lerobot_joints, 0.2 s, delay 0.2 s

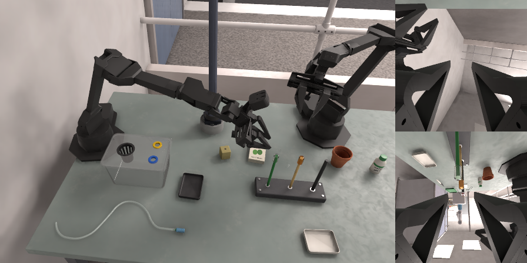R joints 63 25 71 20 31 -25, 322 119 228, 21 79 -57, -97 25 -2, 40. L joints 66 -36 130 -65 40 80, 299 223 316, 84 -44 -33, 43 90 -11, 33. Camera 885 -141 808, -73 7 -68, 8 100 1
{"right_j1.pos": 62.9, "right_j2.pos": 25.2, "right_j3.pos": 70.5, "right_j4.pos": 19.6, "right_j5.pos": 31.2, "right_j6.pos": -25.2, "right_grip.pos": 60, "left_j1.pos": 66.3, "left_j2.pos": -35.8, "left_j3.pos": 130.2, "left_j4.pos": -65.3, "left_j5.pos": 40.4, "left_j6.pos": 80.3, "left_grip.pos": 50}

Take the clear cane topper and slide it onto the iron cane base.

{"right_j1.pos": 62.3, "right_j2.pos": 20.5, "right_j3.pos": 70.7, "right_j4.pos": 18.1, "right_j5.pos": 35.8, "right_j6.pos": -23.4, "right_grip.pos": 60, "left_j1.pos": 66.3, "left_j2.pos": -35.8, "left_j3.pos": 130.2, "left_j4.pos": -65.3, "left_j5.pos": 40.4, "left_j6.pos": 80.3, "left_grip.pos": 50}
